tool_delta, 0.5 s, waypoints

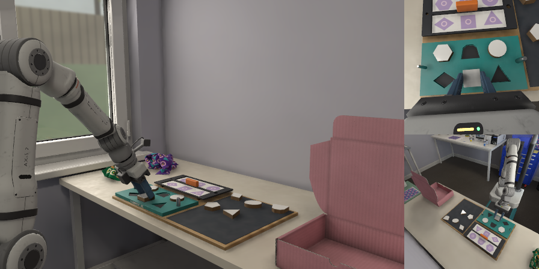R -189 372 1132, 36 87 33, 69 -1 -72, 40. Camera 417, 0 16 99, 100 1 0

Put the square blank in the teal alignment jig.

R497500505500500500510
